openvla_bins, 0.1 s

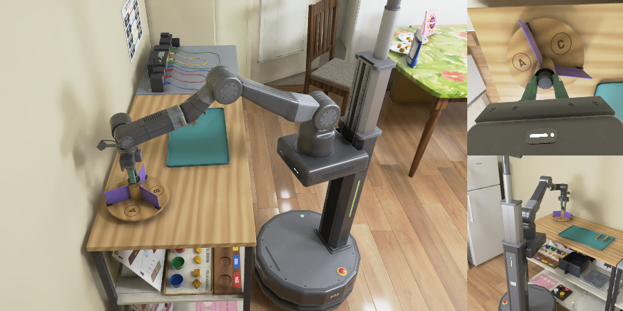R -373 79 1419, 1 78 62, -10 -62 78, 31. Base. Camera 1089, 0 -78 -63

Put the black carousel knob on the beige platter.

128 129 129 128 128 128 42 128 128 128
